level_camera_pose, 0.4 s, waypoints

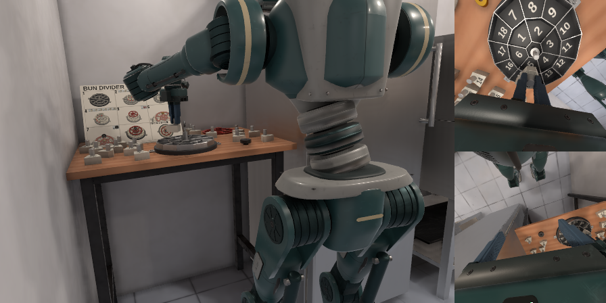R 160 -132 990, 0 100 0, -96 0 -27, 110. L -206 134 1168, 0 100 0, 77 0 -64, 15. Base. Camera 1131, -1 22 98, 100 4 0
R540467498500600500404500473110 L449534542500600500577500436015 B500500500

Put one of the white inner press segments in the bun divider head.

L450540543500600500574500433009
